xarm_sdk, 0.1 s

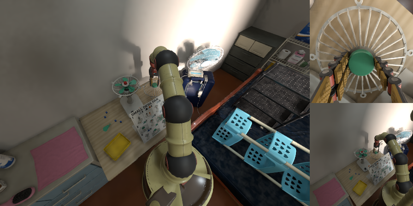R 659 -376 142, -1 0 -100, -80 -60 1, 50. Base. Camera 36 140 966, 44 -37 -82, -64 -77 0
arm.set_servo_cartesian([658.9, -375.8, 141.6, 179.7, 0.5, -53.2])
arm.set_gripper_position(319)
base.move(0.0, 0.0, 0.0)

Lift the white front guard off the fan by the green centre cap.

arm.set_servo_cartesian([660.0, -374.0, 90.0, 179.9, 0.0, -53.1])
arm.set_gripper_position(249)
base.move(0.1, 0.0, 0.0)
